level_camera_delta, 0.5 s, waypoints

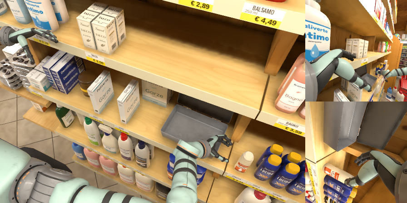R 277 834 416, 83 50 -25, 29 0 96, 55, tips 13 6 104, 18 73 105, 3 73 105. L -361 524 630, 70 45 -56, -71 39 -58, 81, tips 13 10 103, 18 -89 104, 3 -89 105. Camera 948, 0 79 62, 100 0 0

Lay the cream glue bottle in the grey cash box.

R545535491500499499497t500503500i500498500m500500500 L500500500500500500500
